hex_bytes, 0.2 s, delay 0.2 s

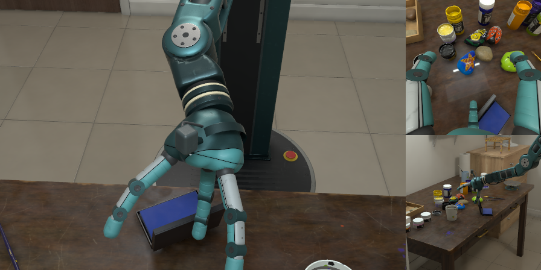R -23 468 308, -25 70 -67, -69 36 63, 148, tips 0 -84 153, 73 42 153, -73 42 153. Camera 606, 0 69 72, 100 0 0

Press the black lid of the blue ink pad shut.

7D991C768800800800000800800800800800800800800800
